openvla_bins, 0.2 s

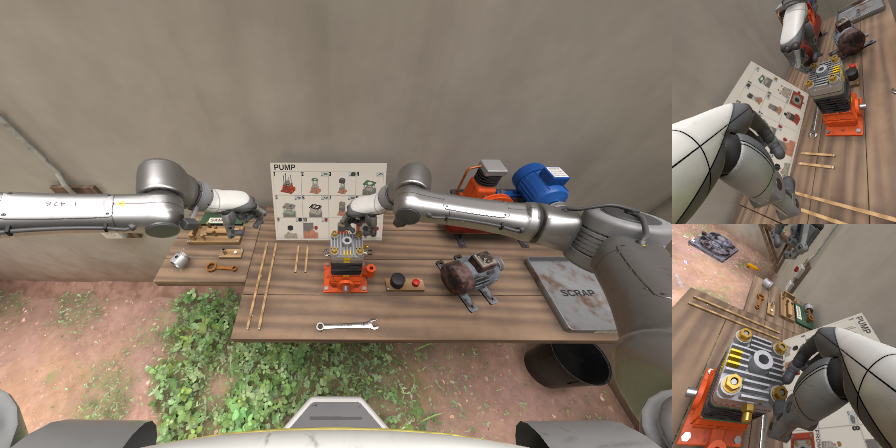R 68 26 724, 0 66 75, -94 -26 23, 11, tips 16 31 122, 18 70 123, 7 47 80, -11 44 71. L -234 17 651, 0 65 76, -79 46 -40, 13, tips 16 -30 122, 18 -72 123, 7 -47 80, -11 -43 71. Base. Head 0 49. Camera 781, 0 -66 -75

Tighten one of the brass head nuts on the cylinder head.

127 128 128 128 139 143 19 129 131 129 128 126 128 128 128 128 128 128 128 128 128 128 128 128 128 34 128 128 128 128 128 128 128 128 128 128 128 128 128 128 128 128 128
